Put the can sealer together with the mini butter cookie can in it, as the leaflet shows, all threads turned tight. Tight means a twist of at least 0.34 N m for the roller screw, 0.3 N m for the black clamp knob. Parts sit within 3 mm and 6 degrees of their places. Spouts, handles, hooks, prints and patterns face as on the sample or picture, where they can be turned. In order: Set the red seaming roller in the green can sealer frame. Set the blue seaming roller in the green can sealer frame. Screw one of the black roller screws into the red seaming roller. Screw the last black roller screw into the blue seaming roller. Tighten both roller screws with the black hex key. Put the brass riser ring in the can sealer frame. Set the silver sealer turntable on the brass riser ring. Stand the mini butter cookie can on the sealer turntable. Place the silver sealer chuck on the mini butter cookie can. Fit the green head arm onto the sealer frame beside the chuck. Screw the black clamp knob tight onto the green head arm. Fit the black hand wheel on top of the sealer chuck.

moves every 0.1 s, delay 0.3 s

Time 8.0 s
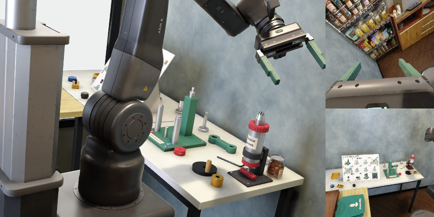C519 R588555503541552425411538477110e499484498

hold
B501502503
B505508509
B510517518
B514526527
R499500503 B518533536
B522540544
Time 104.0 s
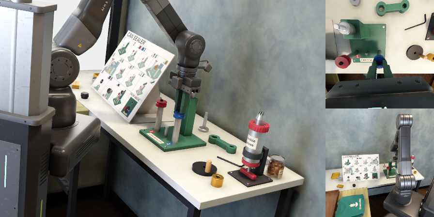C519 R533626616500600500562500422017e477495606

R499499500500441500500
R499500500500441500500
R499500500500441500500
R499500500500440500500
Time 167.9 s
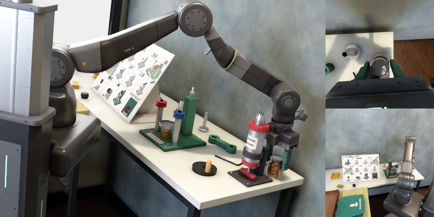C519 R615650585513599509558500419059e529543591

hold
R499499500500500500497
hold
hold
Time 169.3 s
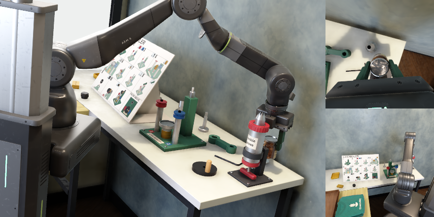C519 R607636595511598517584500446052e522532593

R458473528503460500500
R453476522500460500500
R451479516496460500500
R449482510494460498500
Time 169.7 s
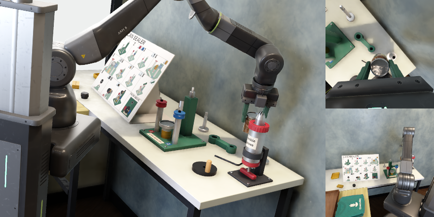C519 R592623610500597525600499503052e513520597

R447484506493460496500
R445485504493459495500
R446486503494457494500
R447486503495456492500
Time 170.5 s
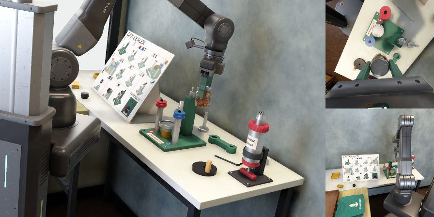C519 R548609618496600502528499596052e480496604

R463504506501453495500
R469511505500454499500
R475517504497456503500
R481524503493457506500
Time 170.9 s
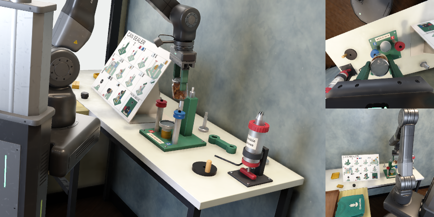C519 R528607621507600504458500591052e459487599

R486529502490456507500
R493533501488459505500
R498533500489464503500
R501526500492474501500
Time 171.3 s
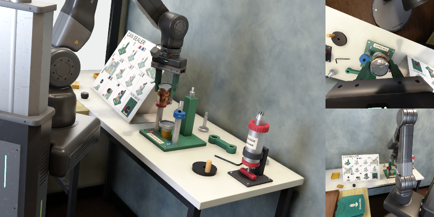C519 R518616622500600500411500545052e458487601

R501517500495484500500
R500508500498492500500
hold
hold
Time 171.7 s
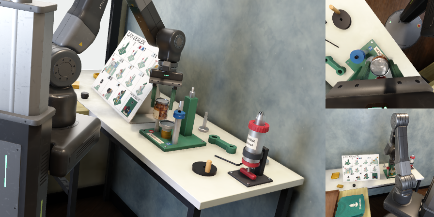C519 R518629622500599485400500499052e469493613

hold
hold
R503499502
R508499504
R513499507
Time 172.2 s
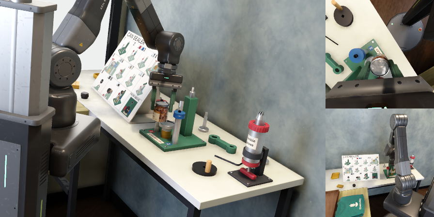C519 R518630622500599484400499494052e470494615

R516500509501500499500
R512502508
R507503505
R503505502
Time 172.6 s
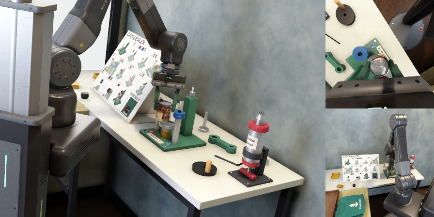C519 R521630624500599484400499495052e472496616

R500506500
R499506500
R499504500
R499502500
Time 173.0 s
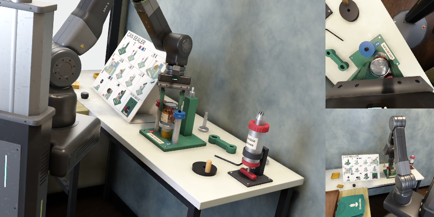C519 R525632627501599485400500495052e476498618

hold
hold
hold
R499499499500500500508
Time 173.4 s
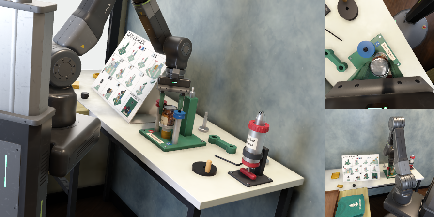C519 R526634627501599485400500494052e477499619

hold
hold
R499499500
hold
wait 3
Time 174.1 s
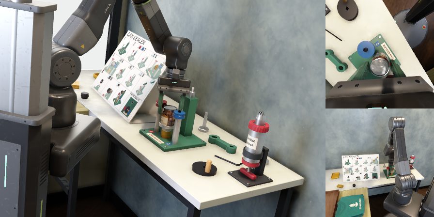C519 R526634627501599485400500495060e477499619

R499493501
R498486502
R497476507
R497470511500503500470
R496476515501515500500
R494487519502528499500
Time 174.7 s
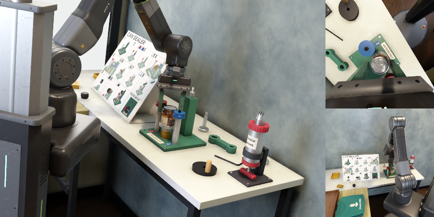C519 R525631627501599485400500495060e475498618

R493494526503538499500
R494498530504543499500
R498500530504545498500
R504500528504546497500
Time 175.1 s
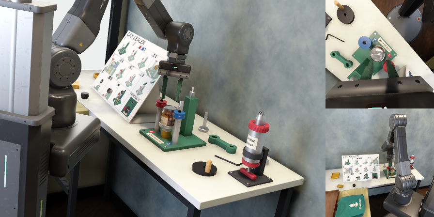C519 R524622634498599487401501517030e469494616

R511500526503547497500
R517499523502547497500
R521499521500546501500
R523499519500544507500
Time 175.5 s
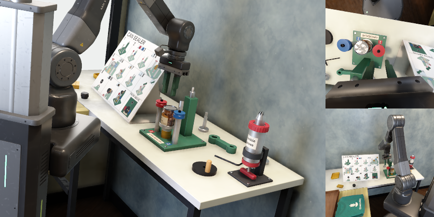C519 R523622647495600495433501574030e470496620

R524500519501541511500
R524500519502539512500
R523501517504536512500
R522502514505534512500
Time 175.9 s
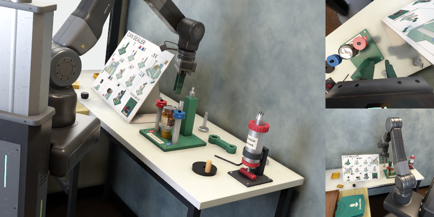C519 R532622657490600499496500600030e477501624

R522504510507533511500
R522506508508532509500
R521508504509531507500
R521510501509530506500
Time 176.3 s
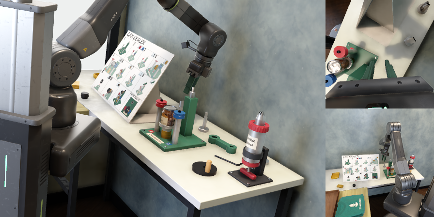C519 R543622664475596514550500587030e490509626

R521511496510530505500
R521514493511529504500
R520514490510526503500
R517514489508523502500
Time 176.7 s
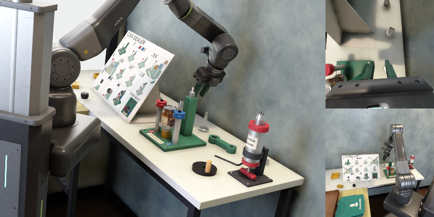C519 R553626667476589538584500554030e498514622

R512510490506517501500
R506506493504510500500
R502502497
R500500499501501500500
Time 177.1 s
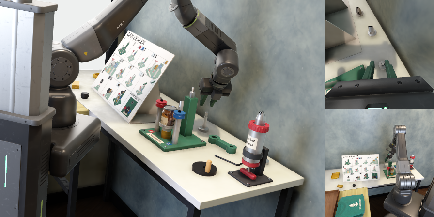C519 R562633663490582557599500517030e504517616

hold
hold
R498499500
hold
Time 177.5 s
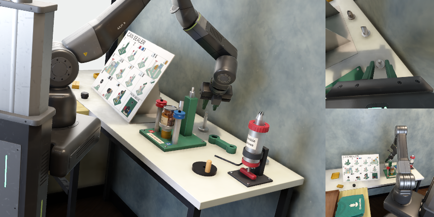C519 R564635662495579561600500507030e506517614

R498499500
R498499500
R498499500
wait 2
R499505502
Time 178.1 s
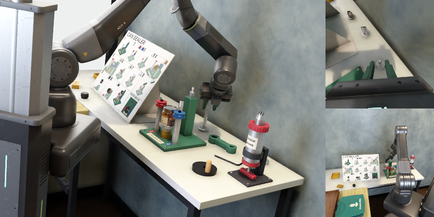C519 R564635662495579561600500508030e505517614

R498512504
R498522508500499500500
R498528509
R499526508
R499519505
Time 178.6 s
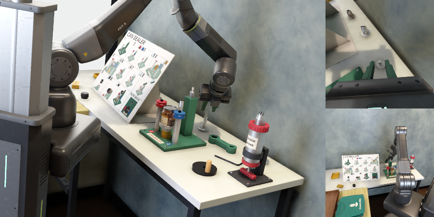C519 R564637663495579561600500508030e507519615

R498514503
R498510502
R499505501
hold
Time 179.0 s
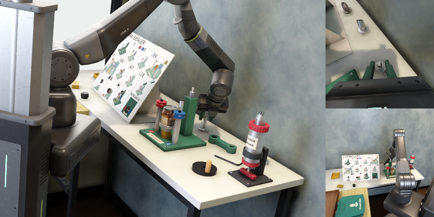C519 R564648666495579561600500508030e511526618

R499499499
hold
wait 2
R500499499
hold
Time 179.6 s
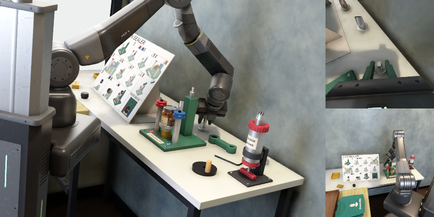C519 R563651667495579561600500508030e513528619

R500499499
hold
hold
R499499499500500500470
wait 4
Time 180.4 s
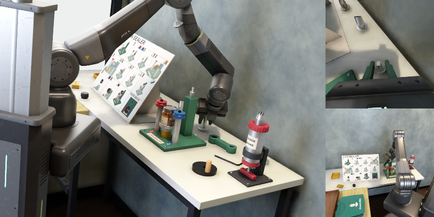C519 R564651667495579561600500508030e513528619

hold
R499498500
R499493500
R498485500
R495474503
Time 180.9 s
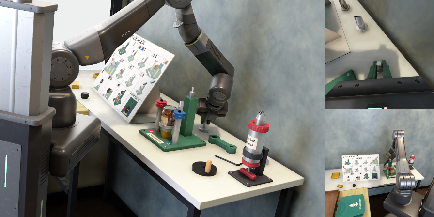C519 R564651667495579561600500508013e513528619

R491464506500501499500
R488456510
R485452512500502500500
R483451512500502501500
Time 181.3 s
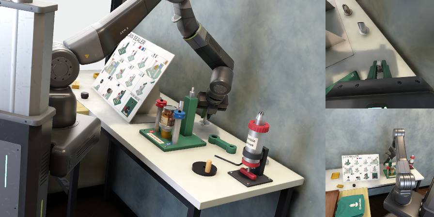C519 R563643668495579561600500508013e510524619

R480452509501502500500
R474457500501503500500
R469463489500503500500
R465473477500503500500
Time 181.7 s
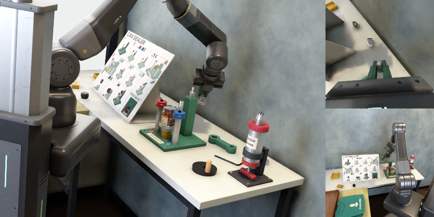C519 R556623673497579561600500505013e497511618

R463484469500503500500
R464493464
R466498461500502500500
R469502458500502501500
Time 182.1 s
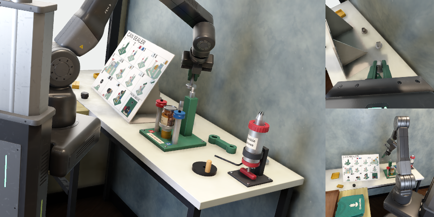C519 R542610667500579561600499500013e481498611

R473504456500502501500
R480506453500502500500
R486508452500502500500
R493509454500502500500
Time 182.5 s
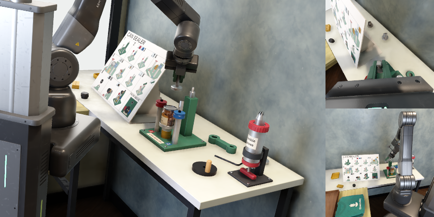C519 R529609649502579561600500497013e470491601

R499510460499502500500
R502508472
R502505483
R501502493500500500500
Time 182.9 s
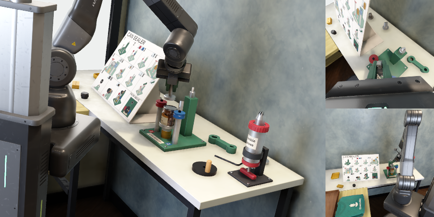C519 R524613629504579562600500493013e467489593

R500500498
hold
hold
hold
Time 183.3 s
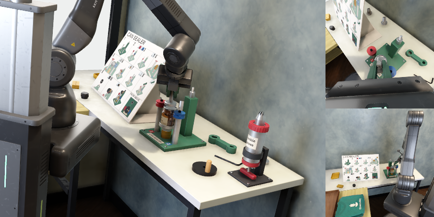C519 R525615623504579561600500493013e470490590

hold
R499500501
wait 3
R500500506500501500500
R501500512
R501502514
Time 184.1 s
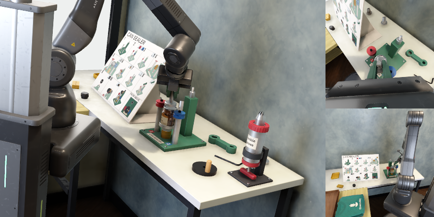C519 R525615623504579561600500493013e471490590

R501504513500501500500
R500505509
R499506504
R499507501
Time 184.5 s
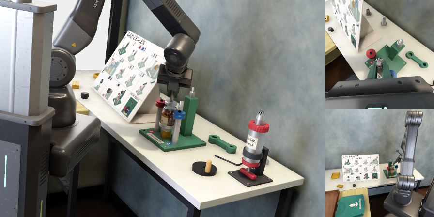C519 R525616627505579561600500492013e471490592

R499506500
R499503500
hold
hold
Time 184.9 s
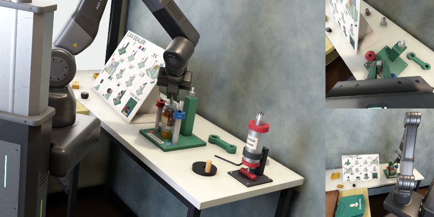C519 R526619629505579561600500491013e474492593

R499500500500500500515
hold
hold
hold
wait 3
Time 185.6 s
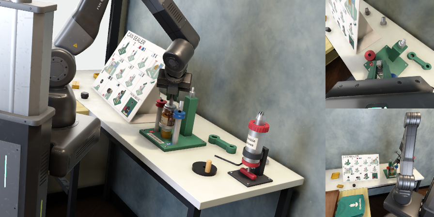C519 R526620629505579561600500491013e475492593

hold
R499495496
R499490492500499500510
R500485485499497500500
R501484481497494500500
